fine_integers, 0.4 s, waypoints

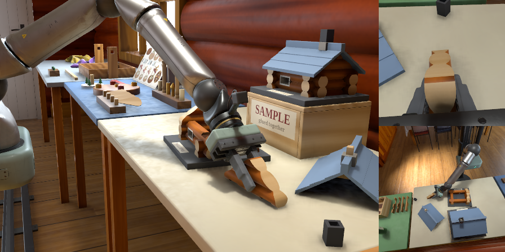R 524 -491 25, 8 -76 -64, -99 -10 1, 29. Base. Camera 116 -1075 317, 40 88 -25, 91 -41 1
52418,-49056,2462,17995,-16186,8376,2918,0,0,0

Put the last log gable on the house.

53576,-48054,6946,19629,-14745,9220,0,0,17,0
